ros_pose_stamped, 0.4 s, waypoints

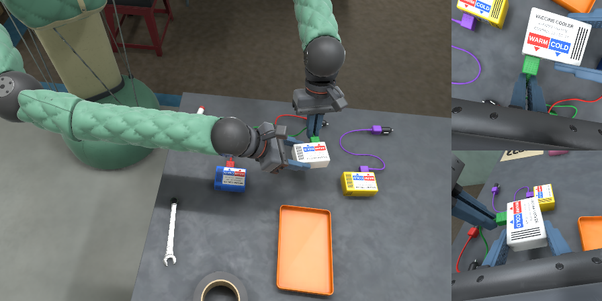R 1027 326 98, 36 78 -51, 91 -42 0, 55. L 984 397 93, 30 -13 -94, -41 -91 0, 5. Camera 1314 -67 831, -46 28 -85, 51 86 0
right_pose: {position: {x: 1.0269, y: 0.3263, z: 0.0979}, orientation: {x: -0.731, y: -0.469, z: -0.418, w: 0.267}}
right_gripper: {position: 0.0546}
left_pose: {position: {x: 0.9845, y: 0.3967, z: 0.0925}, orientation: {x: 0.964, y: -0.209, z: 0.163, w: 0.034}}
left_gripper: {position: 0.0053}

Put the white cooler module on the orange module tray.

right_pose: {position: {x: 1.0270, y: 0.3267, z: 0.0981}, orientation: {x: -0.734, y: -0.467, z: -0.414, w: 0.267}}
right_gripper: {position: 0.0446}
left_pose: {position: {x: 0.9841, y: 0.3968, z: 0.0921}, orientation: {x: 0.962, y: -0.212, z: 0.169, w: 0.034}}
left_gripper: {position: 0.0173}
